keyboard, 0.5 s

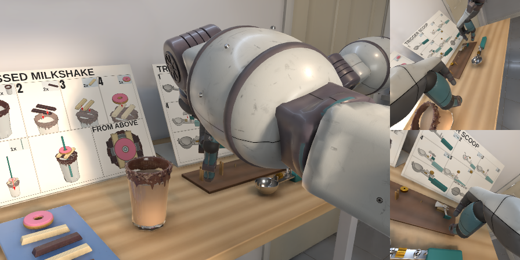R 247 331 959, -4 99 9, -41 -10 91, 13, tips 21 35 153, 23 81 155, 9 54 92. L 37 279 678, -1 100 0, -10 0 -99, 22, tips 22 -29 153, 23 -87 155, 8 -54 93. Camera 396, 1 29 96, 100 -2 0

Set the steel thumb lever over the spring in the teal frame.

R> a14 f12 w15 i1 x5 thumb 1 5 -1 index 0 -6 -1 middle 0 0 -1
